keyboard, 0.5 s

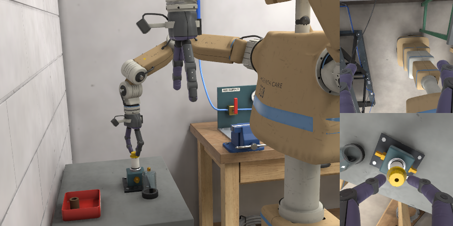R -151 460 1488, 0 100 0, -55 0 83, 33, tips 0 -25 146, 0 25 146. L 24 123 802, 0 100 0, -18 0 98, 126, tips 0 75 146, 0 -74 147. Base. Camera 1457, -1 21 98, 100 4 0

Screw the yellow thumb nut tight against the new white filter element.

R> d1 f2 s1 e1 x13 thumb 0 7 0 index 0 -8 0
